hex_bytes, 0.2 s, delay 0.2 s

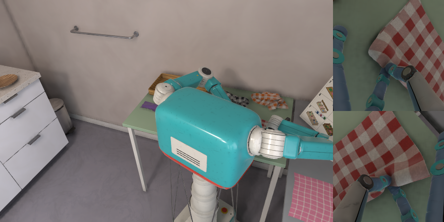R 516 1063 1052, 23 83 50, -27 55 -79, 0, tips 0 -3 121, 85 0 118, 0 6 121, -85 0 118. L 325 1063 1138, 22 83 50, 28 -55 79, 0, tips 0 4 124, 76 0 121, 0 -4 127, -76 0 122. Base. Camera 1095, -6 62 78, 100 9 0

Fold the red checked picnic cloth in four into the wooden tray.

7F98057FF800800800FF98008008008008008008008008008008008008017FB800800800800FFF800800800800800800800800800800800800800800800
